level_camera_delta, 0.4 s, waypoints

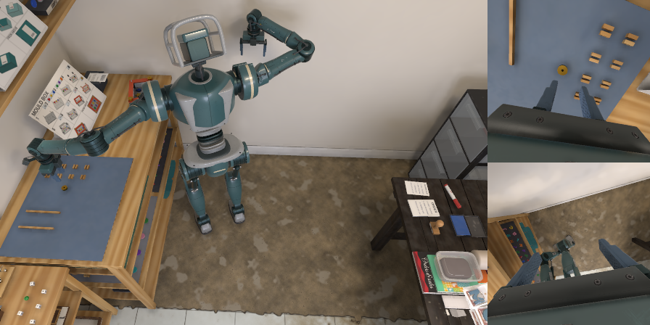R 49 1116 1540, -1 100 1, 100 1 -6, 110. L -866 1301 870, 0 100 -1, -2 1 100, 42. Base. Camera 1402, 0 81 59, 100 0 0

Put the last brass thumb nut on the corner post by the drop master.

R500500500500499499500 L494526476500487500500 B500500500
